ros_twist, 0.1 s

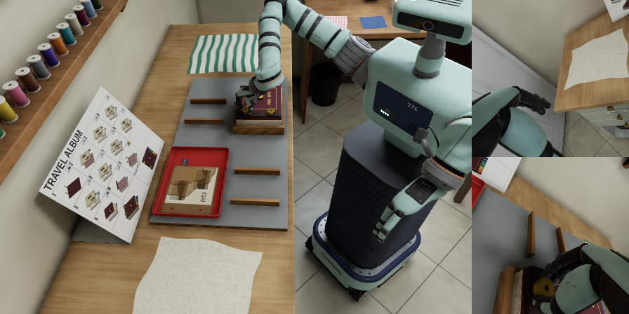R 416 -377 1015, 0 1 -100, 26 -97 -1, 19, tips 13 24 104, 20 55 105, 5 56 105. L 497 259 1205, 0 0 -100, -100 0 0, 81, tips 13 10 103, 18 -89 104, 3 -90 105. Base. Camera 903 391 1798, -32 -58 -75, -82 56 -8

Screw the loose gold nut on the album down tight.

right_twist: {linear: {x: 0.003, y: 0.010, z: -0.001}, angular: {x: 0.07, y: -0.03, z: -2.22}}
right_gripper: {position: 0.004}
right_thumb: {thumb_x: 0.001, thumb_y: 0.016, thumb_z: -0.010}
right_index: {index_x: 0.000, index_y: 0.000, index_z: 0.000}
right_middle: {middle_x: 0.000, middle_y: 0.000, middle_z: 0.000}
left_twist: {linear: {x: 0.002, y: 0.003, z: -0.001}, angular: {x: 0.00, y: 0.00, z: 0.00}}
left_gripper: {position: 0.081}
left_thumb: {thumb_x: 0.000, thumb_y: 0.000, thumb_z: 0.000}
left_index: {index_x: 0.000, index_y: 0.000, index_z: 0.000}
left_middle: {middle_x: 0.000, middle_y: 0.000, middle_z: 0.000}
cmd_vel: {linear: {x: 0.000, y: 0.000}, angular: {z: 0.00}}
